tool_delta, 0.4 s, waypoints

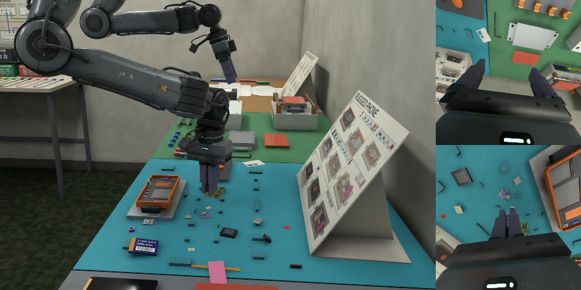R -17 396 881, 0 100 0, -91 0 41, 9. L 47 198 1335, 34 94 -3, 7 0 100, 94. Base. Camera 458, 0 31 95, 100 -1 0

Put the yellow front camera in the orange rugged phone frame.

R458631501501500472497 L500500500
